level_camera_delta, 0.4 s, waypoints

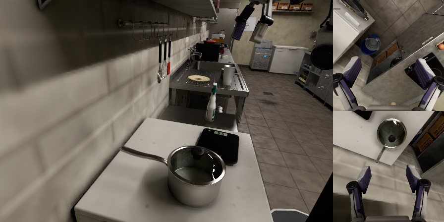R 197 20 495, -25 97 -6, 26 1 -97, 67. L 470 21 76, 0 100 0, 50 0 -86, 96. Camera 482, 2 42 91, 100 -4 0

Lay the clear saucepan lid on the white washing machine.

R493499497497510509500 L500500500500500500500
